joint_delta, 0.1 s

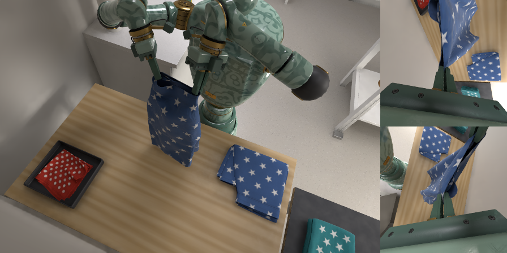R joints 109 33 -59 100 147 -117 -17, 439 -74 503, 15 47 -87, 71 56 42, 4. L joints 132 22 -79 100 149 -135 15, 436 77 537, 48 6 -88, -81 40 -42, 3. Torso joints 358. Base. Camera 832 293 1090, -44 -25 -86, -57 82 5

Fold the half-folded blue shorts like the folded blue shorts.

R501502500504501499501496 L503500499502502500503502 B451492532
